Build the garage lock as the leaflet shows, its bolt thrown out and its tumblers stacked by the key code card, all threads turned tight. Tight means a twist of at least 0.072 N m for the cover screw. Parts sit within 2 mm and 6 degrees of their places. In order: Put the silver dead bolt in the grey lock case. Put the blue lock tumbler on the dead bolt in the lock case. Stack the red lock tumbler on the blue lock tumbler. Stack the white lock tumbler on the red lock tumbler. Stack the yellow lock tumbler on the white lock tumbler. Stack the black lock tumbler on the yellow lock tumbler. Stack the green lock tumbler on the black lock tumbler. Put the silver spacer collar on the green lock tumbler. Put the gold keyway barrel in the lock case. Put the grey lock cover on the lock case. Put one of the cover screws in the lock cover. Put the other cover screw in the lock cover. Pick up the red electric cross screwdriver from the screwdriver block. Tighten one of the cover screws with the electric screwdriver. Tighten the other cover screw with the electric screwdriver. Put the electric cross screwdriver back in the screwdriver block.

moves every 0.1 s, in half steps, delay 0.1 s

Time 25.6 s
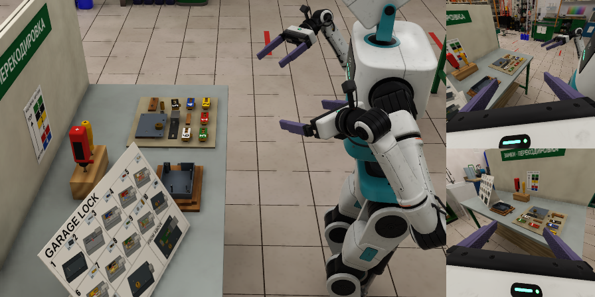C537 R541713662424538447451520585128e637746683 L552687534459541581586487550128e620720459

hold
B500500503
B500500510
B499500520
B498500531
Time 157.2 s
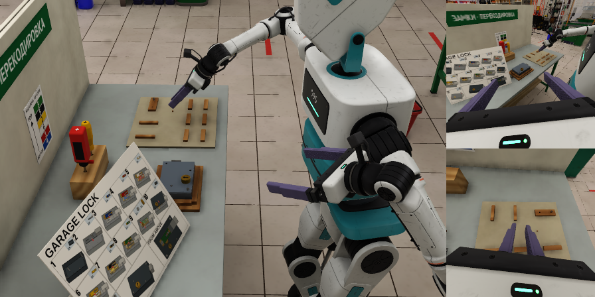C537 R452746649438577514522500598026e557682678 L535687475437541566567487573128e622720423

R448502587500510500500
R446502585500510500500
R446508579500510500500e466502492
R450516572500508502500e462502490
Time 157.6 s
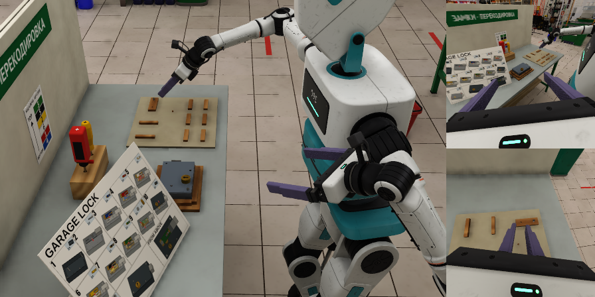C537 R440747669439577518529500596026e552683676 L535687475437541566567487573128e622720423

R457524554502506502500e466502490
R468530538
R479524523
R489518513
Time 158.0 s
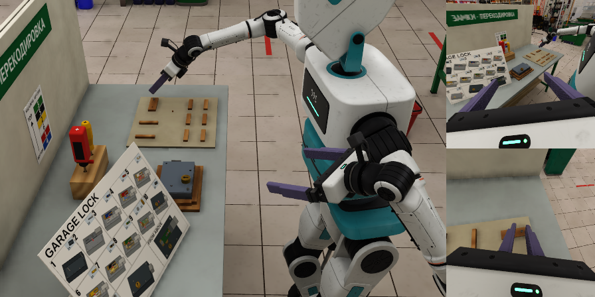C537 R432752680439577521533500594026e545683674 L535687475437541566567487573128e622720423

R496508506
hold
R500500500
hold
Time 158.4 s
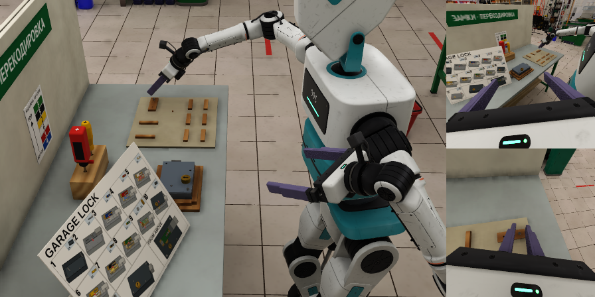C537 R431754681439576521533500594026e545684674 L535687475437541566567487573128e622720423

R500502500
R498510500
R498520502
R498528502
R498530500
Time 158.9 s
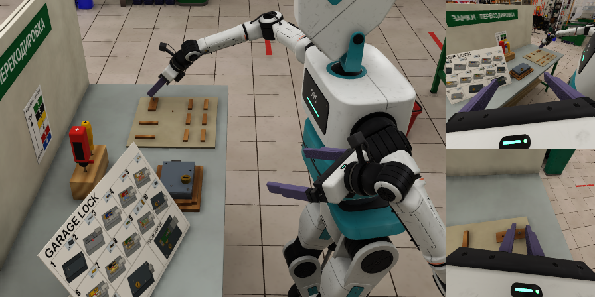C537 R430757681439576521533500595026e543685673 L535687475437541566567487573128e622720423

R500524500
R500514502
R500506500
hold
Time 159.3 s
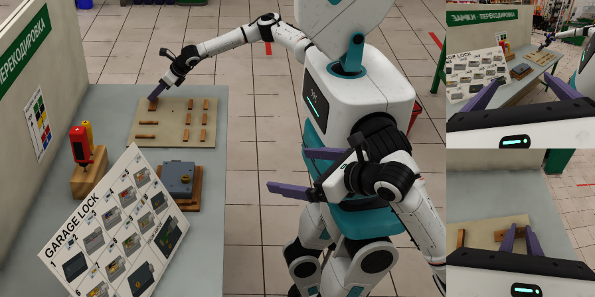C537 R430761682439576521533500594026e542686673 L535687475437541566567487573128e622720423

hold
R500500500500500500474
hold
hold
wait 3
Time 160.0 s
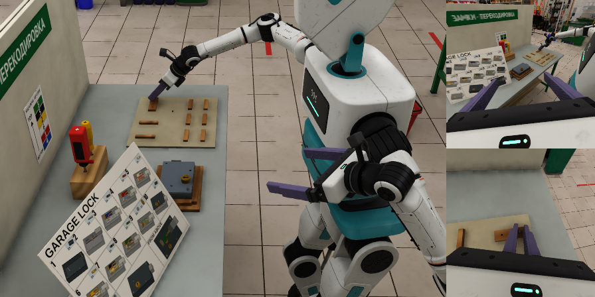C537 R430761682439576521533500594008e542686673 L535687475437541566567487573128e622720423

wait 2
R500494500
R500488500
R500476500
R502468500
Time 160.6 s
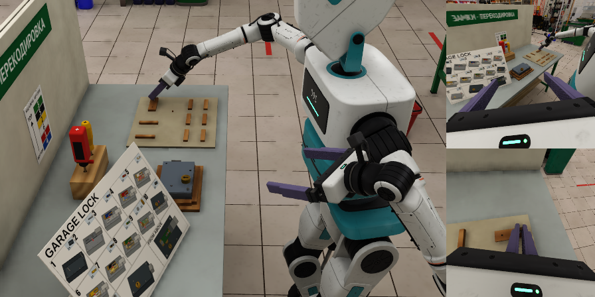C537 R430759681439576521533500595008e543685673 L535687475437541566567487573128e622720423

R506460492
R511456481
R522460459500498500500
R533468440500494500500
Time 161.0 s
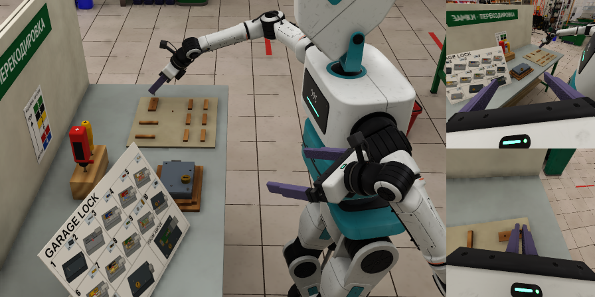C537 R432750678439576521533500595008e547683675 L535687475437541566567487573128e622720423

R538480420500490500500
R541492406498486498500
R539500398498486498500
R535502396500484500500
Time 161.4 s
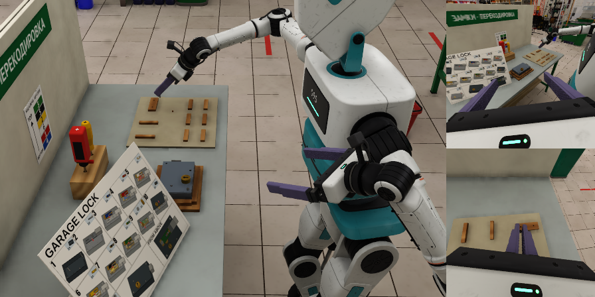C537 R441746660437576516525500597008e552682677 L535687475437541566567487573128e622720423

R531502393500484500500
R527500393498484498500
R524500391500484498500
R520502389500486500500e459502486
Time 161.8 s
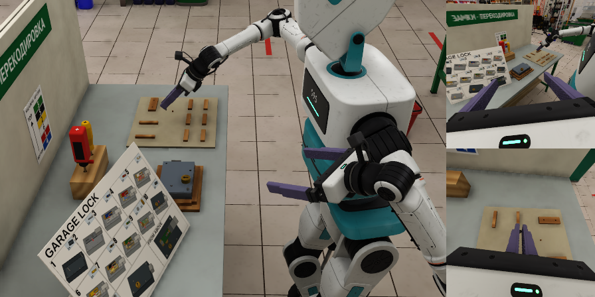C537 R448746633436576508512500599008e548683675 L535687475437541566567487573128e622720423

R516502389498486500500e449498479
R514500391498484500500
R512500390500484500500
R510500390500484500500
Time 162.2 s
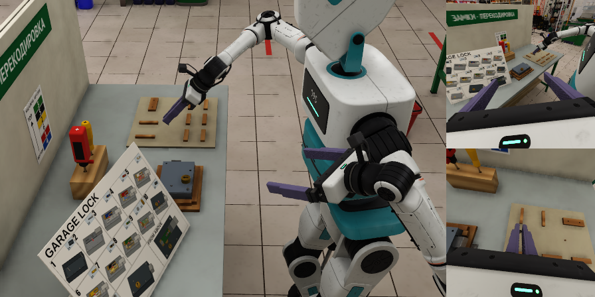C537 R450747612435576501502500600008e536684670 L535687475437541566567487573128e622720423

R506500388500484500500
R504500390500484500500
R503502392498486500500e437504447
R503504398498488500500e439500441
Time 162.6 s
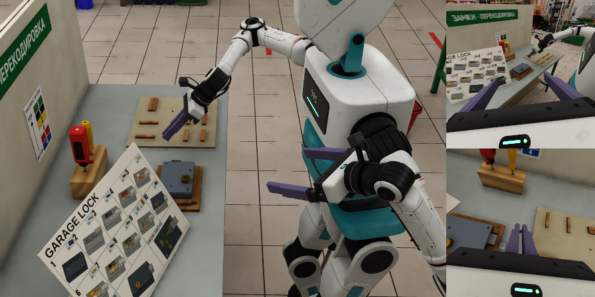C537 R452747587436576494490500599008e521686659 L535687475437541566567487573128e622720423

R502506416500490500500e451508445
R499508434500492500500e462512452
R500510458e477508471
R501508478
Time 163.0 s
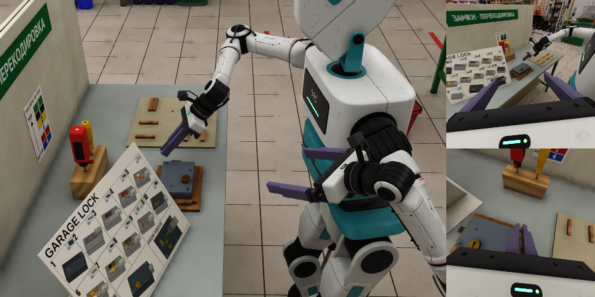C537 R452748570436576489484500599008e513688649 L535687475437541566567487573128e622720423

R500504492
hold
R500500498
hold
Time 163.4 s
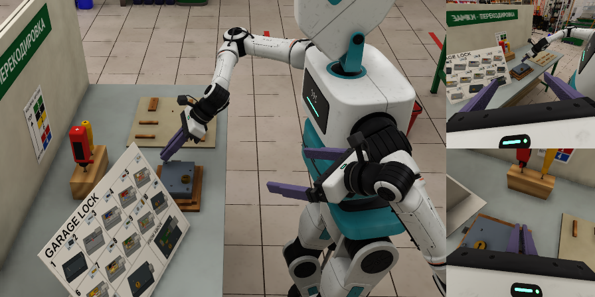C537 R452749568436576489483500599008e512688648 L535687475437541566567487573128e622720423

hold
R500502500
R500506500
R500508500
R498508500
